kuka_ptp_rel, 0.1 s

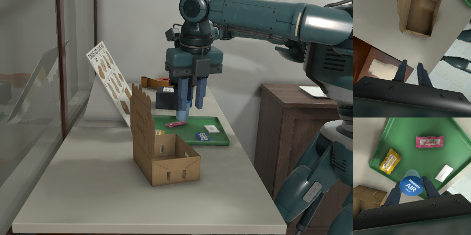R joints 89 67 -97 112 -93 82 -80, 413 -310 114, 0 1 -100, -82 -57 -1, 53. L joints 102 28 -94 72 -74 91 138, 550 136 247, -3 -14 -99, -100 -7 4, 27. Torso joints 371. Base. Camera 839 919 471, -30 -91 -29, -95 30 4

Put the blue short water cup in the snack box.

R: PTP_REL {A1 1.49, A2 -2.67, A3 0.19, A4 -0.97, A5 1.49, A6 0.91, A7 -7.05}
R: GRIP(50.3)
L: PTP_REL {A1 0.07, A2 -0.04, A3 0.02, A4 -0.02, A5 0.03, A6 0.07, A7 0.04}
